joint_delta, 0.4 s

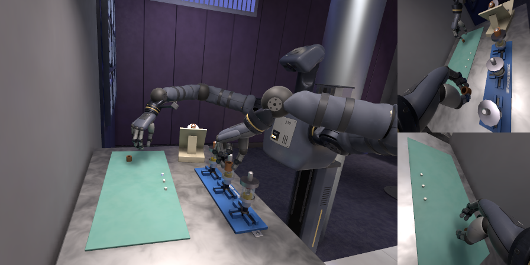R joints 103 42 -103 79 104 -51 -6, 655 -187 949, -1 0 -100, 76 65 0, 31, tips 15 24 124, 23 70 125, 6 70 125, -10 40 66, -21 39 60. L joints 130 66 -115 116 112 -56 -6, 469 210 1023, 1 -1 -100, -61 79 -1, 14, tips 15 -33 124, 24 -61 125, 6 -61 125, -10 -42 56, -22 -42 51. Torso joints 600. Base. Camera 777 749 1281, -35 -90 -27, -94 34 8

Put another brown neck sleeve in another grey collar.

R432442537313542490374501t500500500i500500500m500500500r500500499l500500500 L543599525560515415492486t502485495i499508497m500507497r500500500l500500500 B500500500
